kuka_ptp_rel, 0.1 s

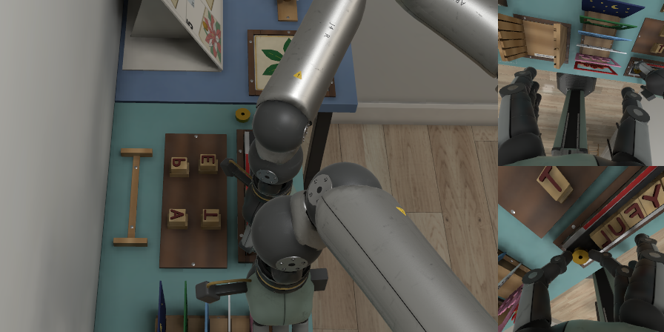R joints 105 50 -119 117 -71 0 -73, 457 -265 38, 0 -1 -100, -68 -74 1, 23, tips 0 -22 145, 23 85 142, 0 19 146, -23 85 142. L joints 131 4 -114 96 -65 39 -88, 485 -28 250, 0 0 -100, 0 -100 0, 126, tips 0 76 145, 23 -74 147, 0 -74 147, -23 -74 147. Torso joints 708. Base. Camera 597 361 1214, -9 -54 -84, -99 9 5

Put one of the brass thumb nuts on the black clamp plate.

R: GRIP(8.1)
